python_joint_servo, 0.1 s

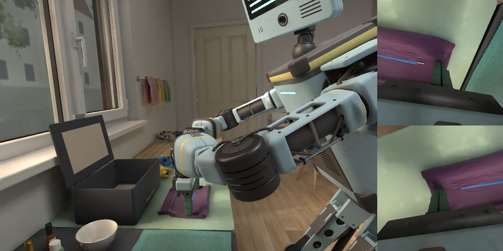R joints 91 23 -83 92 67 -88 69, 491 -83 16, 0 0 -100, 2 100 0, 2. L joints 91 28 -82 93 68 -87 62, 497 117 16, -1 0 -100, 4 100 0, 2. Torso joints 408. Base. Camera 390 794 389, 14 -98 -14, -99 -13 -5
right.servo_j([1.589, 0.406, -1.445, 1.613, 1.164, -1.538, 1.212])
right.gripper.move(0.002)
left.servo_j([1.587, 0.488, -1.431, 1.631, 1.184, -1.524, 1.088])
left.gripper.move(0.002)
torso.move(0.408)
base.move(0.000, 0.000, 0.000)

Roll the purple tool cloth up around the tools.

left.gripper.move(0.001)
